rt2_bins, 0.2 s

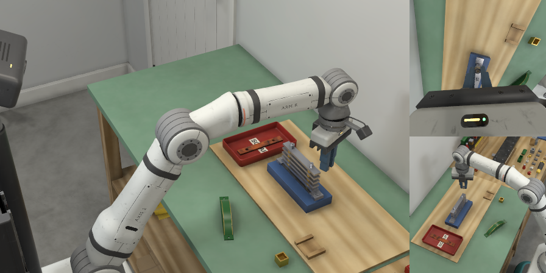R 646 -72 153, 0 0 -100, -94 -35 0, 13. Base. Camera -149 -980 1154, 36 70 -62, 89 -46 -1

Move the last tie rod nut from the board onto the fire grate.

0 124 144 142 128 128 214 255 128 128 128
